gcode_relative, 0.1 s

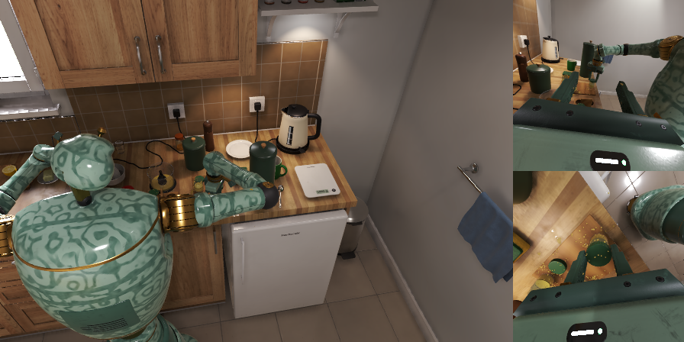R 392 -374 74, 1 0 -100, -88 48 -1, 43. L 483 65 298, -17 -98 1, -98 17 1, 70. Base. Camera -711 -297 1215, 73 -16 -67, -20 -98 2

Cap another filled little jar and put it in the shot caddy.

T1 G91 G1 X0.6 Y0.8 Z-0.1 A0.2 B0.2 C-11.5 S33.4
